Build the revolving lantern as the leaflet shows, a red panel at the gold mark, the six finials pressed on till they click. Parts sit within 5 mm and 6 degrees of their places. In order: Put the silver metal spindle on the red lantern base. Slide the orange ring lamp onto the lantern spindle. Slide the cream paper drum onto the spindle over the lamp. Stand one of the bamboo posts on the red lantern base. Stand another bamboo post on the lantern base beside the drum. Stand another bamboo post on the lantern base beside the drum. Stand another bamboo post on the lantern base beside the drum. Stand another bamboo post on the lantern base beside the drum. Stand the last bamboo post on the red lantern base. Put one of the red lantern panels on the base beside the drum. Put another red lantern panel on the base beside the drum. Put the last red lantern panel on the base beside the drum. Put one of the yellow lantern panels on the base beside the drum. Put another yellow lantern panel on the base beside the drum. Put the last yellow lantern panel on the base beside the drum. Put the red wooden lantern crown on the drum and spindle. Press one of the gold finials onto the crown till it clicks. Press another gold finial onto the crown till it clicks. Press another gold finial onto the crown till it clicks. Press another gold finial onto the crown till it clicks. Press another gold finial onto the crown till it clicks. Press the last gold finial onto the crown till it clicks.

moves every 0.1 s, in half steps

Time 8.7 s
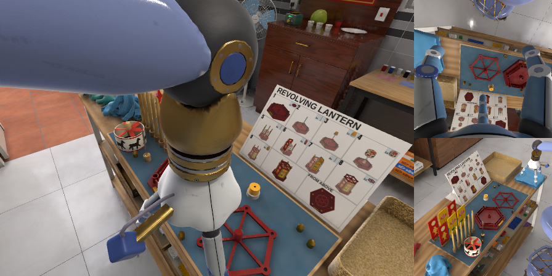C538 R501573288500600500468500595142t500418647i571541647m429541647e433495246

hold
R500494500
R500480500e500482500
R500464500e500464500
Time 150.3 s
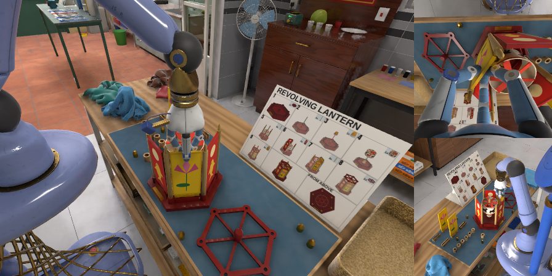C538 R491594354500600498490502599001t500489646i506505644m496505645e422488364

R498510501
R498508501
R500500500
hold
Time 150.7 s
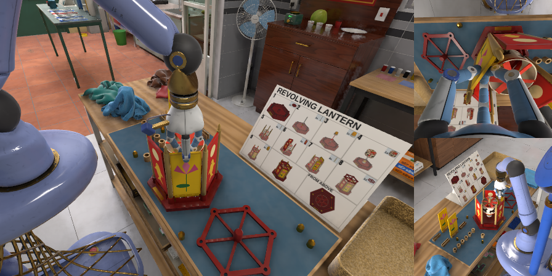C538 R491595354500600498490502599001t500489646i506505644m496505645e423488364

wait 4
Rt500516491i484490488m517488486
Rt500506497i494496496m507495495
Rt500499500i501500500m499500500
Rt500499500i501500500m499500500
Rt500499500i501501500m499501500
Rt500498500i501501500m499501500
Rm498501499
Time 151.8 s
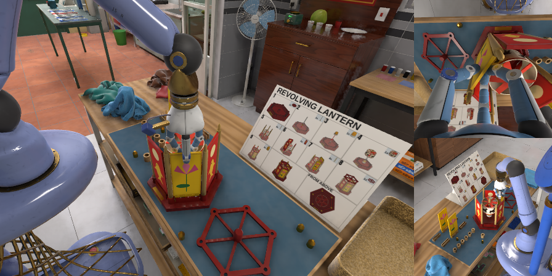C538 R491595354500600498490502599008t500485646i509507644m494507645e423488364

Rt500499499
Ri501500500m497501500
Rt500500501i503501501m494502501
R500498500t500498501i505502502m492502502
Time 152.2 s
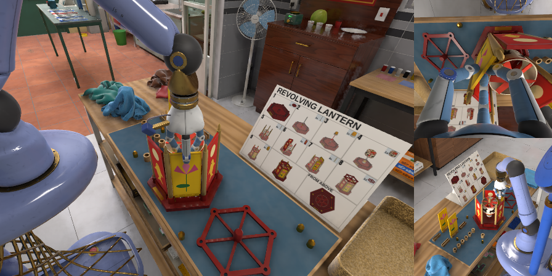C538 R491595354500600498490502599012t500484646i511507645m490508645e423488364

R500492500t500495501i508504502m491503502
R500486500t500495500
R500474500
R501462502
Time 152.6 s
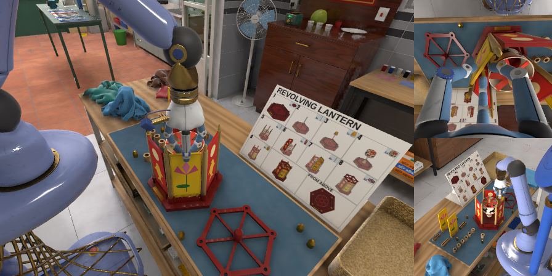C538 R491591354501600498490502599025t500479646i518511647m482510647e421487364

R499454515500508500500
R494456533500518500500
R489468563500528500500
R486480587502532499500
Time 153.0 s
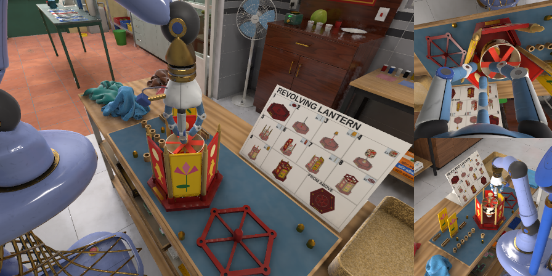C538 R490583364501600498505502600026t500479646i518511647m482511647e416485364

R486492599500532500500
R485500604500530500500
R485504604503530501500
R485504602503530501500
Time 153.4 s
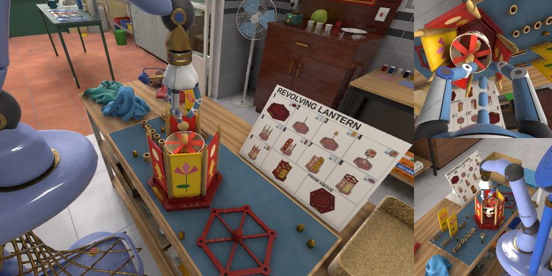C538 R486583386500600499528501596026t500479646i518511647m482511647e413486370

R485504602502530499500
R483506602502528499500e496514545
R483508602503528501500
R481510603501530502500
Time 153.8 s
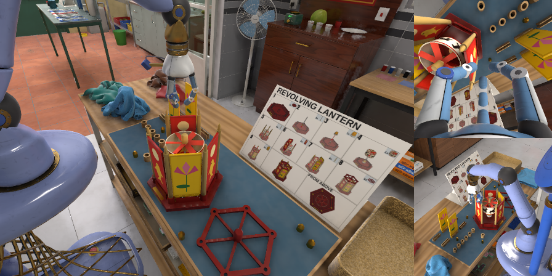C538 R482584408500600499548501588026t500479646i518511647m482511647e412489379

R478510602500530500500
R478510600502530499500
R478510600502530499500
R478512602502530499500
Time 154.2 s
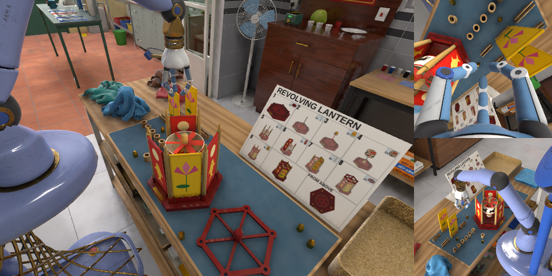C538 R477587429500600498566501575026t500479646i518511647m482511647e412493390

R479512599502528499500
R480510593502526499500
R484508573502522499500
R489506550502514499500
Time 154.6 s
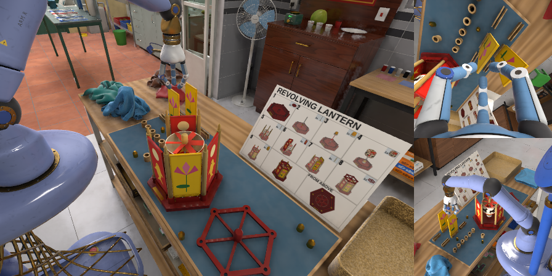C538 R473589447500600499578501562026t500479646i518511647m482511647e411500400

R495502525503508501500
R499500509
hold
hold
